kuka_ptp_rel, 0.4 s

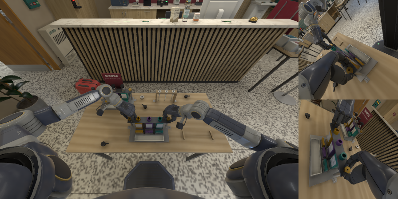R joints 68 59 -106 114 55 -53 1, 404 -123 143, -1 0 -100, 66 75 0, 15, tips 15 31 124, 24 61 125, 5 62 125, -10 41 57, -22 41 51. L joints 51 70 -100 90 106 -68 -76, 406 127 144, 0 0 -100, 31 95 0, 16, tips 15 -31 124, 24 -62 125, 6 -61 125, -10 -42 56, -21 -41 51. Torso joints 651. Base. Head 0 52. Camera 109 0 725, 61 0 -79, 0 -100 0

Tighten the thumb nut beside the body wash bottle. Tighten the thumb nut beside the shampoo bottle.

R: PTP_REL {A1 -3.51, A2 -21.98, A3 0.44, A4 6.50, A5 -44.53, A6 -28.87, A7 45.29}
R: GRIP(0.6)
R: SET_thumb({thumb_x -0.2, thumb_y 3.1, thumb_z -1.4})
R: SET_index({index_x -0.4, index_y -1.9, index_z -0.5})
R: SET_middle({middle_x 0.5, middle_y -1.7, middle_z -0.7})
R: SET_ring({ring_x -0.9, ring_y 1.1, ring_z -0.3})
R: SET_little({little_x -0.3, little_y 0.9, little_z -0.5})
L: PTP_REL {A1 -17.58, A2 3.21, A3 1.32, A4 -14.46, A5 3.27, A6 -22.39, A7 -34.70}
L: GRIP(0.6)
L: SET_thumb({thumb_x 0.0, thumb_y -0.9, thumb_z -0.7})
L: SET_index({index_x 0.4, index_y -1.1, index_z 0.4})
L: SET_middle({middle_x 0.3, middle_y -0.2, middle_z 0.4})
L: SET_ring({ring_x -0.1, ring_y -1.0, ring_z -0.9})
L: SET_little({little_x -0.4, little_y -1.0, little_z -0.4})
